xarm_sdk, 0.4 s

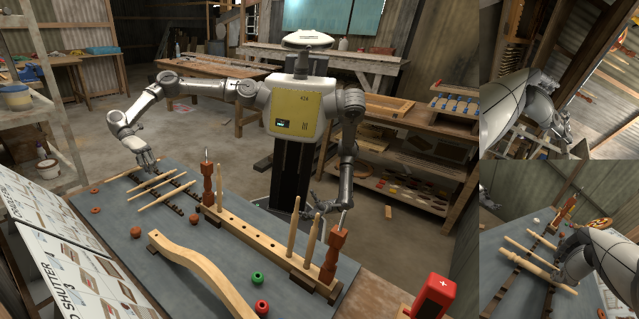R 570 -480 846, 11 28 -95, 34 89 30, 27, tips 15 29 134, 26 72 136, 7 72 136, -11 43 71. L 259 138 635, 32 -56 77, -84 22 50, 104, tips 9 10 133, 25 -112 135, 6 -113 135, -11 -113 131. Base. Camera 1268 165 1395, -82 -30 -49, -36 93 2
right.set_servo_cartesian([569.7, -479.8, 846.2, 162.7, 0.2, 159.2])
right.set_gripper_position(221)
right.move_thumb(15.0, 29.1, 134.2)
right.move_index(25.7, 72.1, 135.9)
right.move_middle(7.1, 72.4, 135.5)
right.move_ring(-10.6, 43.1, 70.9)
left.set_servo_cartesian([259.4, 137.8, 634.5, 33.2, -23.5, 60.8])
left.set_gripper_position(850)
left.move_thumb(8.8, 9.9, 133.1)
left.move_index(24.9, -112.5, 134.8)
left.move_middle(6.5, -112.6, 135.3)
left.move_ring(-11.4, -113.3, 131.3)
base.move(0.0, 0.0, 0.0)

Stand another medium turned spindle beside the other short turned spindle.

right.set_servo_cartesian([570.0, -478.7, 827.2, 163.1, -0.4, 159.2])
right.set_gripper_position(225)
right.move_thumb(15.2, 29.1, 134.2)
right.move_index(25.7, 72.0, 135.9)
right.move_ring(-10.6, 43.1, 71.0)
left.set_servo_cartesian([259.4, 137.6, 634.6, 33.2, -23.5, 60.8])
